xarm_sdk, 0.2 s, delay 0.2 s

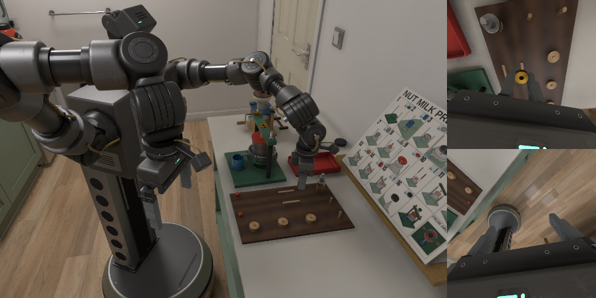R 424 -387 344, 0 0 -100, 0 -100 0, 110. L 638 56 98, 1 0 -100, 17 -99 0, 25. Base. Camera 686 -755 768, -31 76 -56, 93 36 -2
right.set_servo_cartesian([423.7, -386.8, 343.9, 180.0, 0.0, -0.1])
right.set_gripper_position(850)
left.set_servo_cartesian([638.2, 56.5, 98.0, -180.0, -0.4, 9.6])
left.set_gripper_position(193)
base.move(0.0, 0.0, 0.0)

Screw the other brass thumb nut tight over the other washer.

right.set_servo_cartesian([423.0, -386.8, 343.9, 180.0, 0.0, 0.0])
left.set_servo_cartesian([614.8, 71.4, 153.4, -180.0, -0.1, 53.1])
left.set_gripper_position(1)
